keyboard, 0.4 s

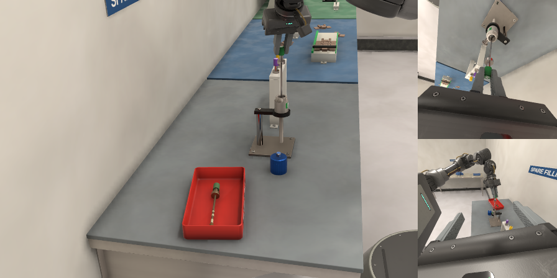R 389 218 1561, -41 15 -90, -90 -24 37, 110. L 168 366 1234, -6 88 47, -99 0 -13, 15. Camera 662, -3 45 89, 100 6 0

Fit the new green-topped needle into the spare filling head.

L> f68 x15
